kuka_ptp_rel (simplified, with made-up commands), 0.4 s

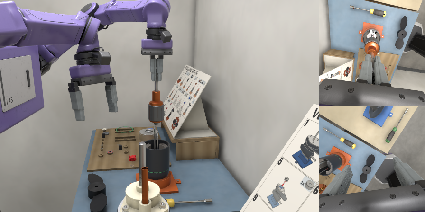R joints 123 46 77 121 -37 -113 -31, 415 -146 335, 13 -11 -98, -63 -77 0, 94. L joints 129 12 59 67 99 108 -70, 560 62 393, -1 0 -100, -98 -18 1, 8. Torso joints 745. Base. Camera 598 -827 535, -3 97 -26, 100 3 0

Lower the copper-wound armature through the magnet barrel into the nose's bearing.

R: PTP_REL {A1 -0.17, A2 -0.05, A3 -0.04, A4 -0.01, A5 -0.22, A6 0.12, A7 -0.02}
L: PTP_REL {A1 -1.48, A2 0.94, A3 -0.63, A4 2.92, A5 0.73, A6 -4.22, A7 3.10}
L: GRIP(0.0)
SET_torso({t1 1.1})
